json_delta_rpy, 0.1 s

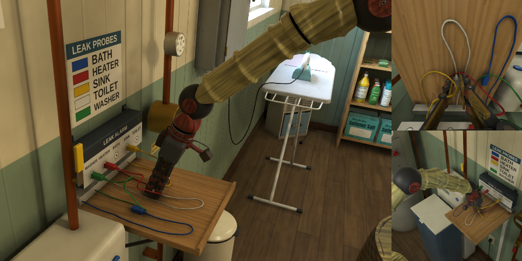R 721 -73 28, 33 -1 -94, 2 100 0, 14. Camera 456 694 589, 19 -88 -43, -97 -25 7

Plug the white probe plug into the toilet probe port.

{"arm": {"position": {"x": 5.8, "y": 2.0, "z": 10.3}, "grip": 0.00}}
